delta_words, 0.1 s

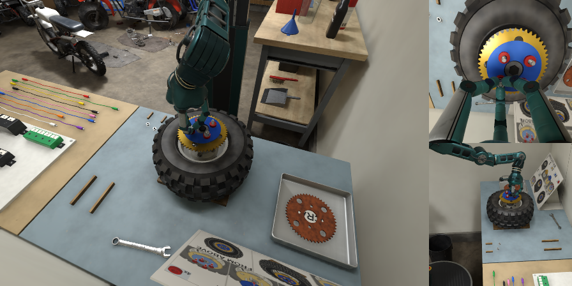R -62 395 389, 0 100 0, 73 0 -69, 7, tips 0 -11 152, 10 6 152, -11 6 152. Base. Camera 615, 1 77 64, 100 -1 0

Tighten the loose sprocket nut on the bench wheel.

R left 1 up 1 near 1 ccw 2 close 7t500505498i493497497m507496496 B500500500
